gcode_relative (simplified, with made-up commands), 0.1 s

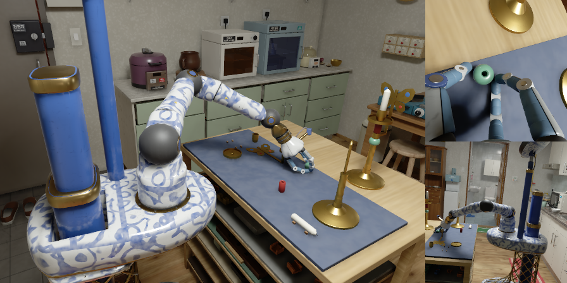R 640 92 808, 55 -36 -76, -58 -82 -3, 31, tips 0 -56 147, 7 2 145, -6 3 145. Base. Camera -70 -757 1410, 31 85 -43, 94 -34 2

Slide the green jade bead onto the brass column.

G91 G1 X0.9 Y2.1 Z1.0 A0.0 B0.0 C0.0 S27.1
